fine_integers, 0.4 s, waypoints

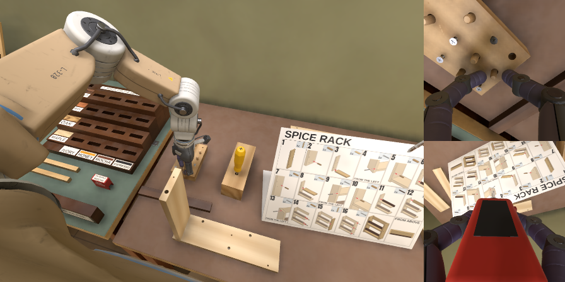R 449 -147 468, 25 0 -97, 10 99 3, 34, tips 0 -26 145, 0 25 146. L 385 338 48, -3 12 -99, -51 -86 -9, 17, tips 0 17 146, 0 -17 147. Base. Camera 87 42 643, 57 35 -74, 52 -86 0
44870,-14686,46784,1513,28866,264,3440,0,-2630,14455,0,2470,14555,38498,33757,4843,-29258,7973,867,1727,0,1696,14569,0,-1691,14652,0,0,0

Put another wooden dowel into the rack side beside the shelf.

44847,-14675,46878,1515,28871,269,2004,0,1327,12439,0,-2706,11071,38525,33846,4891,-29258,7974,866,788,0,1296,14569,0,-1191,14652,9,15,-4
